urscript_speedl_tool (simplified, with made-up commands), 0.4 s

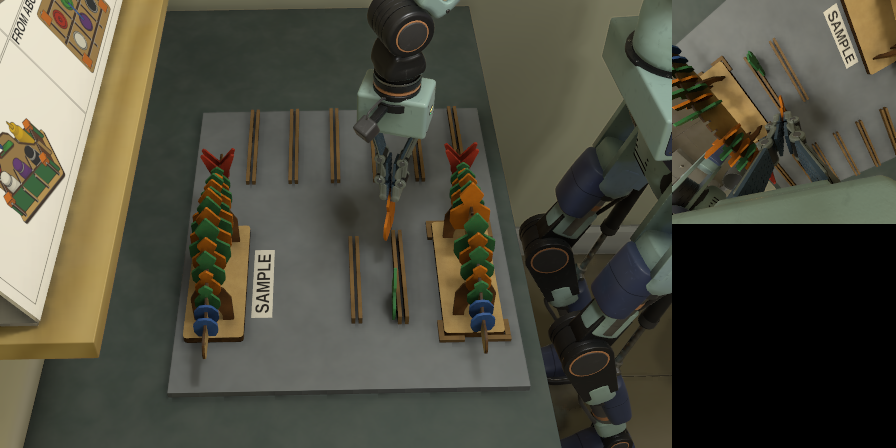R 73 938 983, -1 100 0, -96 -1 28, 3. Base. Camera 1097, -1 72 70, 100 1 0

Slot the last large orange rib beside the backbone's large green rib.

speedl(in_tool([0.005, -0.021, -0.129, 0.00, -0.01, 0.73]), a=5)
rq_move(255)
set_base([0.000, 0.000, 0.000])
